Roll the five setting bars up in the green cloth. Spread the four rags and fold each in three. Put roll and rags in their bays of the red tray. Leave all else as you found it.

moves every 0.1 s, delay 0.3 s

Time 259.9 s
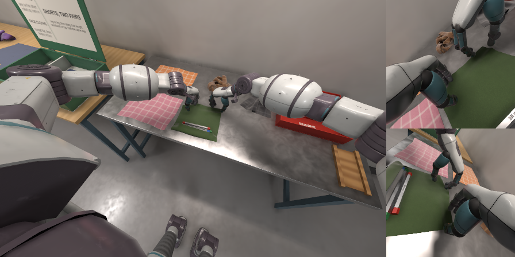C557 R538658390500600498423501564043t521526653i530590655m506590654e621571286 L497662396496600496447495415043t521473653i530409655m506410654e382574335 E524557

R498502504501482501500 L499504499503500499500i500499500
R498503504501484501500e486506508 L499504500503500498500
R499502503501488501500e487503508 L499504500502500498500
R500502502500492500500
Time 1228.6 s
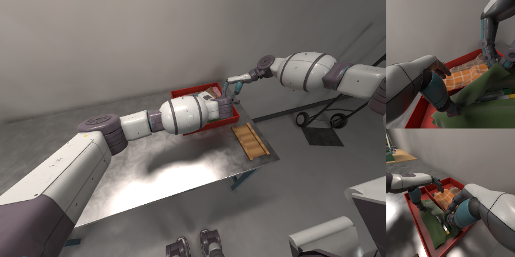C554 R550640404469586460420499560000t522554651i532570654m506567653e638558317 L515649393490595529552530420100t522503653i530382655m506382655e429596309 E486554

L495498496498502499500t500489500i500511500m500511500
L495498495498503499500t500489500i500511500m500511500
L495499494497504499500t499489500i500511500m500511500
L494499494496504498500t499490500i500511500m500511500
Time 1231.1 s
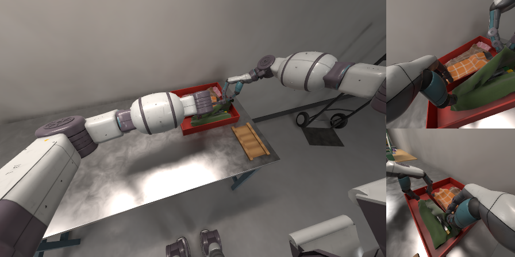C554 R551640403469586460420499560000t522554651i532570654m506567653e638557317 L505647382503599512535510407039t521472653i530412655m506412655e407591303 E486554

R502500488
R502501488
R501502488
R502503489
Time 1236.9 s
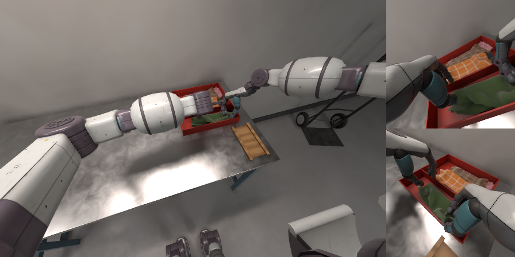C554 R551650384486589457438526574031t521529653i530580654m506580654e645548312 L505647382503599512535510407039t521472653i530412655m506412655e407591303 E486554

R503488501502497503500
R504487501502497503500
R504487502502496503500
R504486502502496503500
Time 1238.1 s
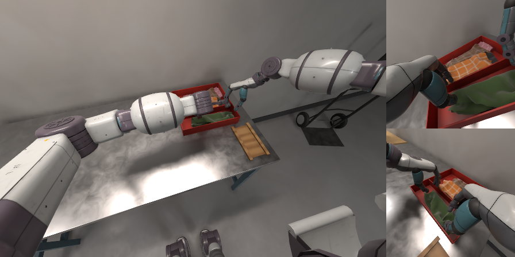C554 R554637386481590462428514568030t522533653i530583654m506583654e650547306 L505647382503599512535510407039t521472653i530412655m506412655e407591303 E486554

hold
R498501499501497500500 L498499499t500504501i500496500m500496500
R496501498502495500500e497498504 L495498498501501499500t500507501i500493500m500493500
R494501498503492501500 L492498498t500510500i500490500m500490500
R492501498504491502500 L491497497501500498500
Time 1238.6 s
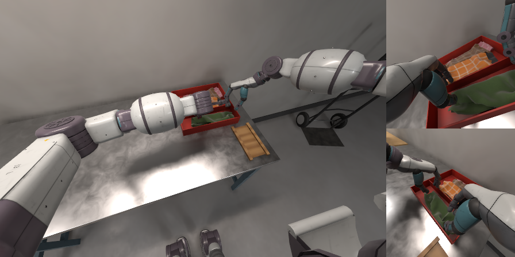C554 R554636386480590462427513568030t522533653i530583654m506583654e650547305 L505647382503599512535510407039t521472653i530412655m506412655e407591303 E486554

R491502498505489502500 L490497496501500498500
R491502498505488502500 L488496495502500498500
R490501498505486502500 L488496495502501498500
R490502498506486502500 L486496495502501498500
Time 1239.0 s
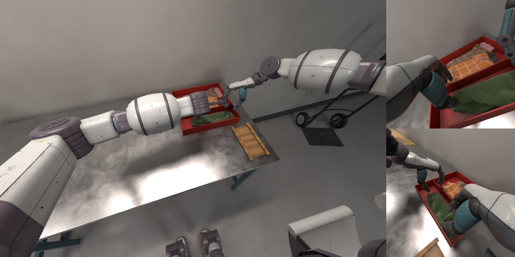C554 R553637385483592464422510562030t522533653i530583654m506583654e649548307 L503646382504599513534511407055t521479653i530404655m506404655e403591301 E486554

R489502497506485502500 L486496495502500498500e482497492
R489502497506484502500 L485495495502500498500
R488502497507483502500e491503510 L486495495502501498500
R488503496507483502500e491502510 L485495495502501498500
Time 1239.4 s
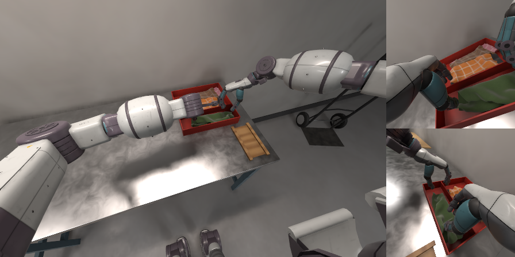C554 R548638385487594469410502545030t522533653i530583654m506583654e647550310 L497645380507598516534513407060t521482653i530402655m506402655e397592297 E486554

R487503496507483502500 L487496495502500498500
R487504496506483502500 L487496495501500498500
R488503497506484503500 L489496496501500498500
R488503497506484503500 L489497496501500498500
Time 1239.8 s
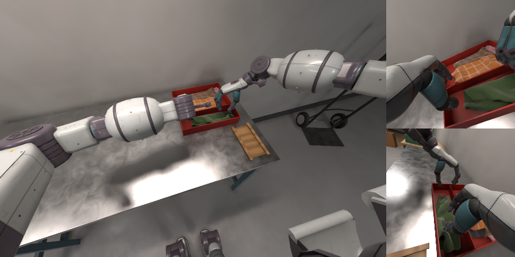C554 R543638383491597476402496522030t522533653i530583654m506583654e643551313 L491642377510598519533515407060t521482653i530402655m506402655e389590293 E486554

R488504497507484502500 L491498496501501498500
R487504496506485502500 L493497497e491496494
R488504496506486502500 L495498499501500499500e494496497
R489504497505487502500 L496499499
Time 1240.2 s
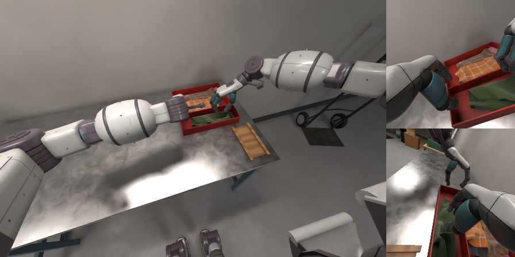C554 R539639382492598483400492500030t522533653i530583654m506583654e640554316 L487640376513597521534516407060t521482653i530402655m506402655e384590289 E486554

R489505497505488501500e490502509
R489505497504489501500e490501508
R490504497503491501500
R490505497502493501500
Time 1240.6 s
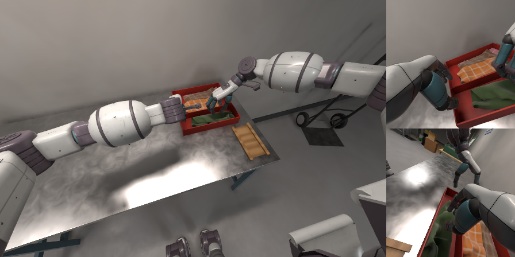C554 R534641381492599491403490478030t522533653i530583654m506583654e636557320 L484640375515596522534516407060t521482653i530402655m506402655e381589287 E486554

R491506498502496501500 L500501500
R492506498502497500500
R493506498
R492508498
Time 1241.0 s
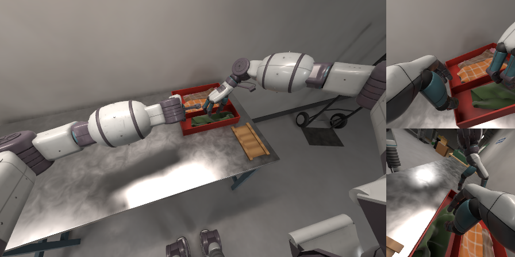C554 R529644380492600495408490462030t522533653i530583654m506583654e632558323 L484640375515596522534516407060t521482653i530402655m506402655e381590287 E486554

R493511499
R493512499
R494512499
R494512498
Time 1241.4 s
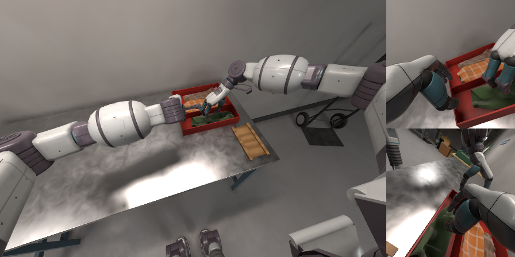C554 R525647379492600497409491460030t522533653i530583654m506583654e630560324 L484640375515596522534516407060t521482653i530402655m506402655e381590287 E486554

R495510498e496502503
R496507499
hold
hold
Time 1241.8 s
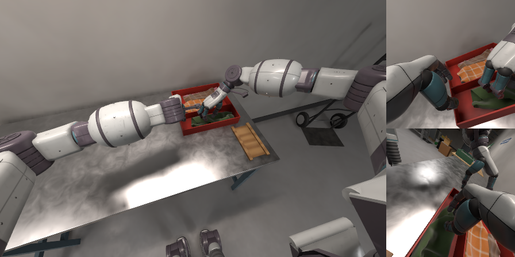C554 R523652379492600496409491460030t522533653i530583654m506583654e628562325 L484640375515596522534516407060t521482653i530402655m506402655e381589287 E486554

hold
R500502500500499500500
R499504500500497500500
R498505500500495500500
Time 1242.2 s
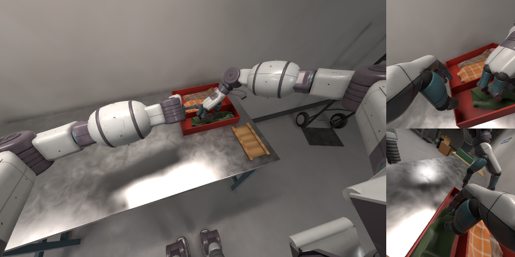C554 R522654378492600497409491460030t522533653i530583654m506583654e627562326 L484640375515596522534516407060t521482653i530402655m506402655e381589287 E486554

R497505500500494499500
R497506500500494499500
R497506500500494499500
R498505500500495499500
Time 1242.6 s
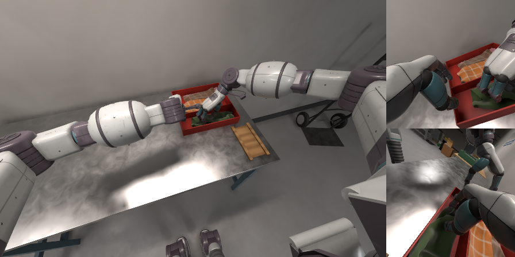C554 R521655378492600496411491455030t522533653i530583654m506583654e625563327 L484640375515596522534516407060t521482653i530402655m506402655e381589287 E486554

R498504500500497499500
R499503500501498500500
hold
R500500500500500500500
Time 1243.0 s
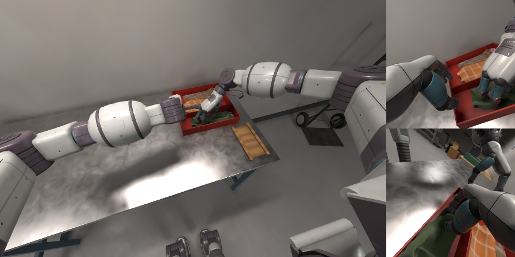C554 R520657378494600496415492448030t522533653i530583654m506583654e622565329 L484640375515596522534516407060t521482653i530402655m506402655e381589287 E486554

hold
hold
R500501500499500501500
R500501500499500502500t500502500i500499500m500498500
Rt500504500m500499500
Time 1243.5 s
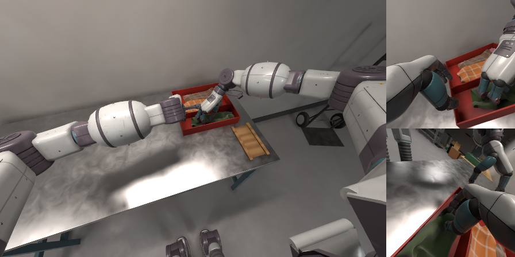C554 R520658378494600496415493448030t522533653i530583654m506583654e621565329 L484640375515596522534516407060t521482653i530402655m506402655e381589287 E486554

R500501500t501512498i499493499m500496499
R499501499t502521494i499486497m500493498
R498501499499500501500t503528490i499481494m500490496
Rt502521492m500491497
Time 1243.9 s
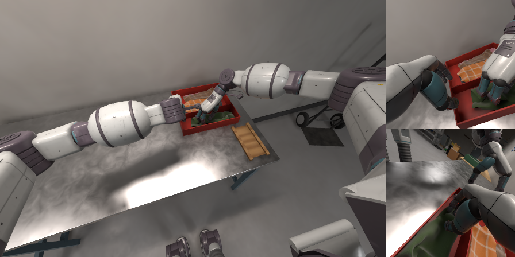C554 R520658378492600495415491448028t522534653i530582654m506582654e621566329 L484640375515596522534516407060t521482653i530402655m506402655e381589287 E486554

R499500500t501512496i500491497
R499500499
R499500499500500501500t501514494i500488496m501496499
R499500499t501514495m501495500
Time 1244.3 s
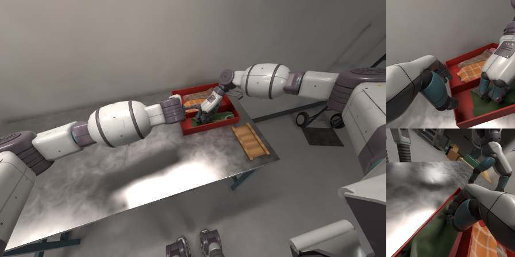C554 R519658378491599494415490448000t523552649i529571652m506574651e621566329 L484640375515596522534516407060t521482653i530402655m506402655e381589287 E486554

R499500500499500501500t501516494i500486495m500494499
Ri500485495
R499500499t501518492i499483494m500493497
R498500499t502520491i499482493
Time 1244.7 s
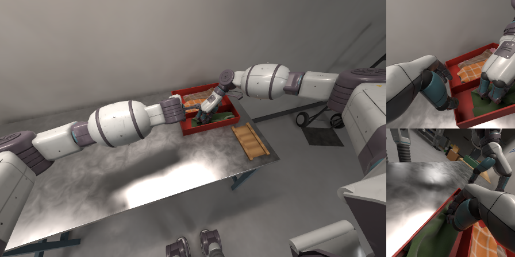C554 R519658378490599494415489448000t523553649i530572653m506572652e621567329 L484640375515596522534516407060t521482653i530402655m506402655e381589287 E486554

Rm501493497
R499500499t502521491i500482493
R499500499501500499500m500493498
hold
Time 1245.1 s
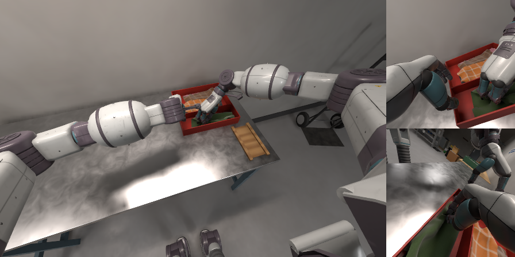C554 R518658377490599494416488448000t523553650i529571653m506570652e621567329 L484640375515596522534516407060t521482653i530402655m506402655e381589287 E486555

Ri499481492
Rt502522491m501492497
Rt502522490
hold
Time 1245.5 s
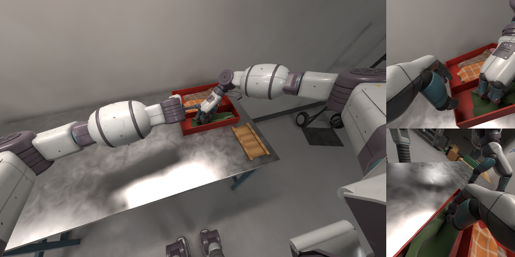C554 R518658377491599494415489448000t523553650i530571654m506569653e621567329 L484640375515596522534516407060t521482653i530402655m506402655e381589287 E486554

Rt502523490i500480492
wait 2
R500499501m500492496e499496502
R500497501i500479492
R499494502
R499494501t502524489
R500493502m500491496
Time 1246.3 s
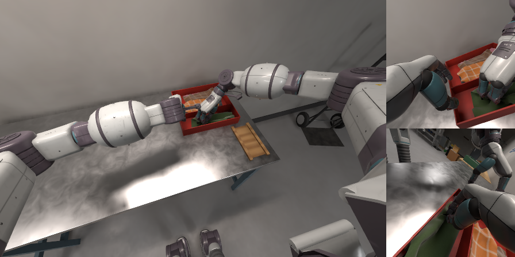C554 R518657377491599495415489448000t523553651i529571654m506569653e621566329 L484640375515596522534516407060t521482653i530402655m506402655e381589287 E486554

R500493502
R500492502
R499493502
R499494501
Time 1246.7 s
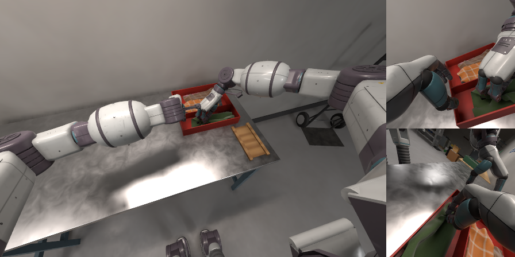C554 R518655378491599495415489448000t522553651i532569654m505569653e621565330 L484640375515596522534516407060t521482653i530402655m506402655e381589287 E486554

R499496501
R500497501
hold
hold
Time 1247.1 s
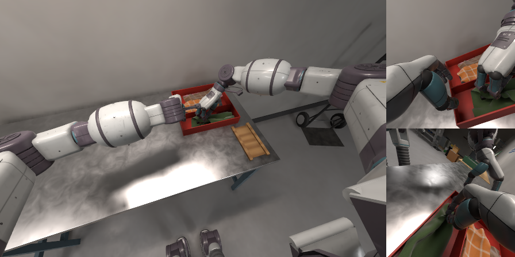C554 R518652378491599494415489448000t522553651i532569654m505568653e621564330 L484640375515596522534516407060t521482653i530402655m506402655e381589287 E486554

hold
hold
hold
hold
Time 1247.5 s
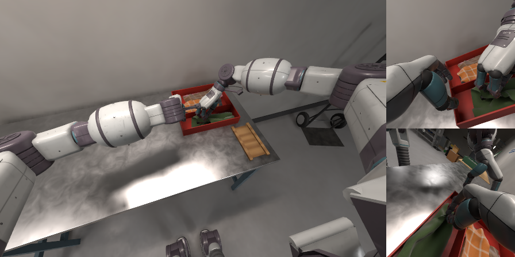C554 R518652379491599494415489448000t522553651i532569654m505568653e621564330 L484640375515596522534516407060t521482653i530402655m506402655e381589287 E486554

R500499501499501502500
R501498503498502504500
R502497505497502506500
R502497506496502507500
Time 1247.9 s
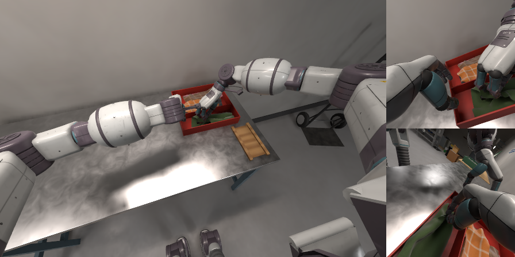C554 R517652379491599494415489448000t522553651i532569654m505568653e621564330 L484640375515596522534516407060t521482653i530402655m506402655e381589287 E486554

R503497507496503508500
R502496507496504509500
R503495507495504509500e502507497
R503495507495503510500e500507498
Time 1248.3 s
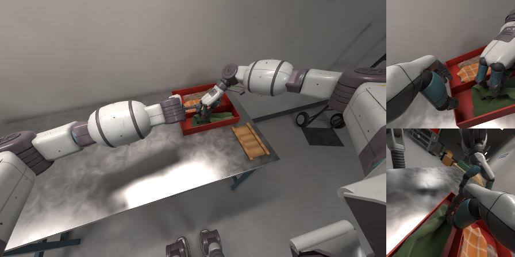C554 R518650381482598490415479451000t522553651i532569654m505568653e622566329 L484640375515596522534516407060t521482653i530402655m506402655e381589287 E486554

R502495508495503510500
R502497508495504509500
R502497507496503508500
R502497505497503507500i497481492e500513495
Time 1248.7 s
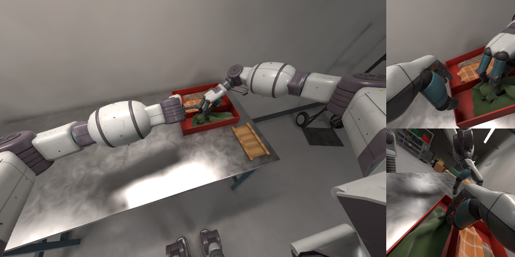C554 R518648384468593485417464457000t522553651i532569654m505568653e623569327 L484640375515596522534516407060t521482653i530402655m506402655e381590287 E486554

R501497504497502506500e500514495
R501499502498502504500e500512496
R501500502499501502500t504525489
hold
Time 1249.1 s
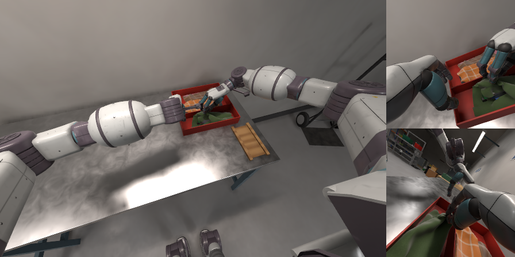C554 R519646386457588481420453464000t521553651i530569654m505568653e622574325 L484640375515596522534516407060t521482653i530402655m506402655e381590287 E486554

Ri501480491
hold
Rm501491496
R500500500
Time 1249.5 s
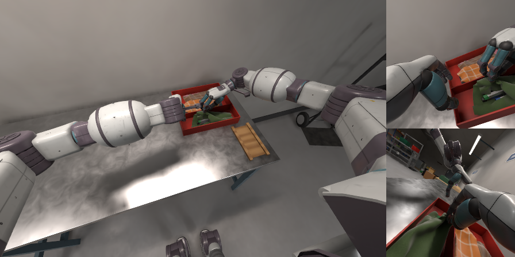C554 R519646387454587480421450465000t521553651i528570654m505568653e622577324 L484640375515596522534516407060t521482653i530402655m506402655e381589287 E486554

Lt500498500m500501500
R500500500499500500500 L501500500t500495500i500504500m500504500
R500500501498500500500e497506500 L502501500500500498500t500492500i500507500m500508500
R500500501496500500500e495509500 L504503501501500497500t500490500i500510500m500510500
R500501502495501500500e494509500 L505504501501500496500t500489500i500511500m500511500
R499500503494501499500 L506504501501500495500t500497500i500503500m500501500
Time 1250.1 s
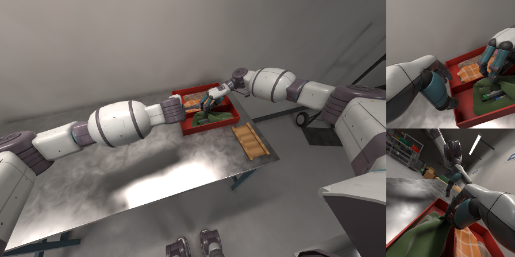C554 R519646387454587480421450465000t521553651i533568654m505568653e622577324 L484640375515596522534516407059t521481653i530402655m506402655e381589287 E486554

R499500502493500499500e491509502 L506504501500500495500t501487497i500509498m500505498
R500501503493500499500 L507506501500500494500t500501500i500502500m500503500
R500501503492501500500e490511502 L507505502501500494500t500499500i500503500m500504500
R500499504492501500500 L508504502501501493500t500496500i500504500m500502500
